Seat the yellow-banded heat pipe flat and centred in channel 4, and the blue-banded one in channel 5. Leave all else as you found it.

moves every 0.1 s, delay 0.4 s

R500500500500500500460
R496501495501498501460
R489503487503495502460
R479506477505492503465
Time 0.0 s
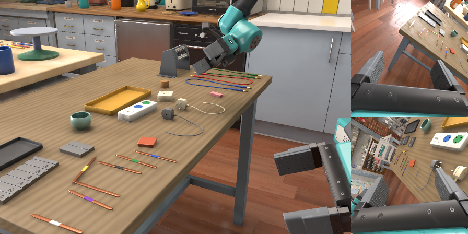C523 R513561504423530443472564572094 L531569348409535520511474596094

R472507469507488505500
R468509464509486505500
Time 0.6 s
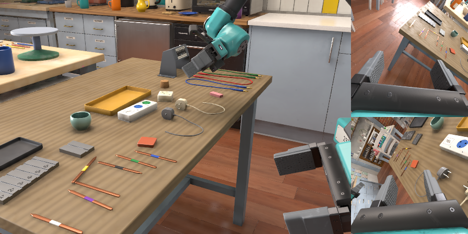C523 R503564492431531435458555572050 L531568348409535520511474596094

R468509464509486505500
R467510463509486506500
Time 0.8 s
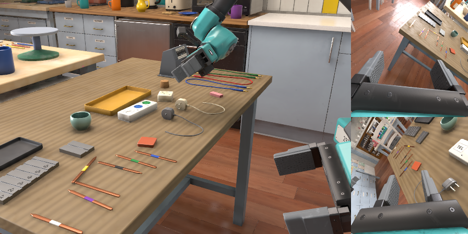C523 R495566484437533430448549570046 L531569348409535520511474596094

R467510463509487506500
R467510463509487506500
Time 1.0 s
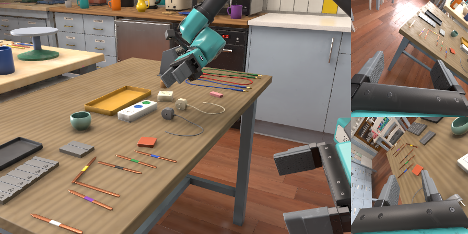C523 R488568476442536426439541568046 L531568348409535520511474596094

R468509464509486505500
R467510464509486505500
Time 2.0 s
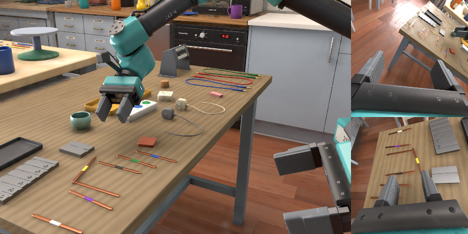C523 R453581436476554419406507533046 L531569348409535520511474596094

hold
hold
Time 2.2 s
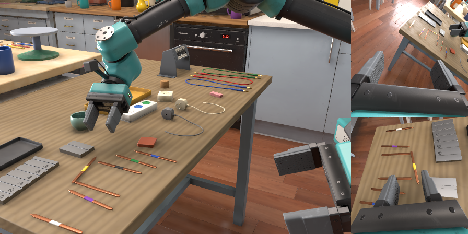C523 R448584431480557420403502525046 L531569348409535520511474596094

R500500500
R500501500500500500468
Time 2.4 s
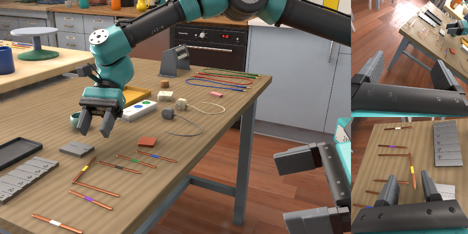C523 R446585428483559421402500522046 L531569348409535520511474596094

R499509498
R497522494498500501500
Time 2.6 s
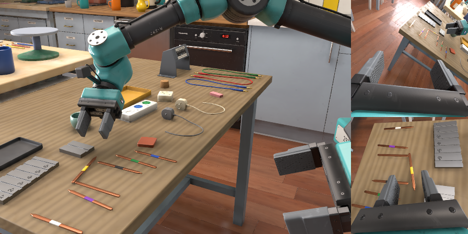C523 R446586428483559421402500521046 L531569348409535520511474596094

R497528493
R498524497498499500500
R499514499
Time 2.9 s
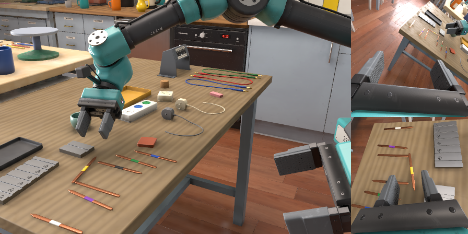C523 R446586428483559421402500521045 L531569348409535520511474596094

hold
hold
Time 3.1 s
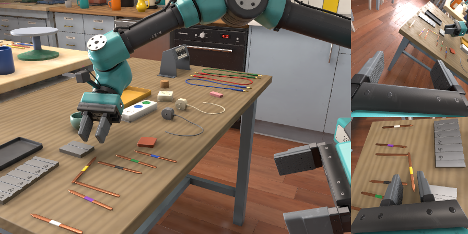C523 R445590427483558420402500521027 L531568348409535520511474596094

hold
R500500500
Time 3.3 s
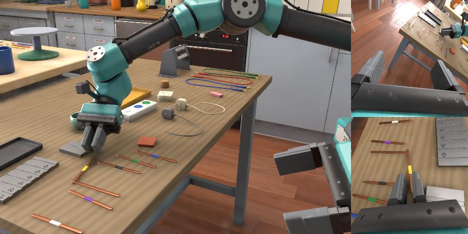C523 R445595426483557419402500521014 L531568348409535520511474596094

R501502500
R501504500500501501500
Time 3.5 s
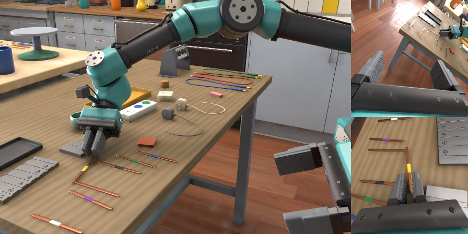C523 R444597426483556419402500520014 L531569348409535520511474596094

R501504500
R500504500500500500500
R500503500
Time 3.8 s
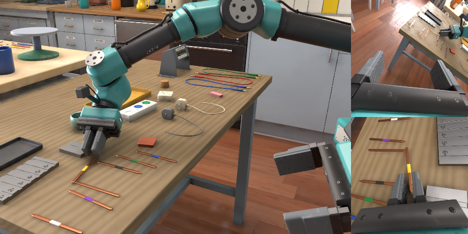C523 R444597426483556419402500520014 L531569348409535520511474596094

R500502500
R500501500500500500486
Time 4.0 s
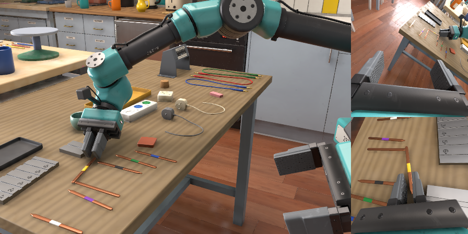C523 R445598426482556419402499521014 L531569348409535520511474596094

hold
hold
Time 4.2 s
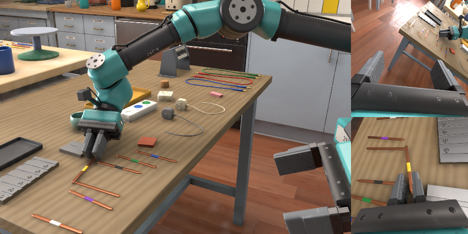C523 R445599426482556419402500521014 L531569348409535520511474596094

hold
hold
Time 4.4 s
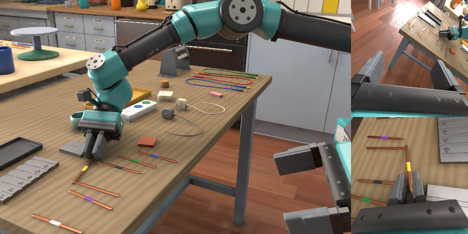C523 R445599426482556419402500521013 L531569348409535520511474596094

hold
R501483500
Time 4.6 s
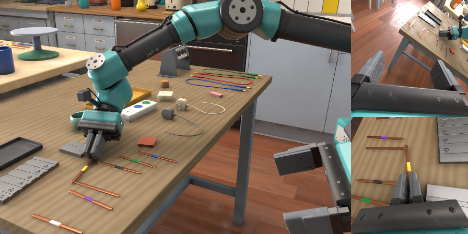C523 R445599426482556419402499521007 L531569348409535520511474596094

R501468500
R500474500
R500493500
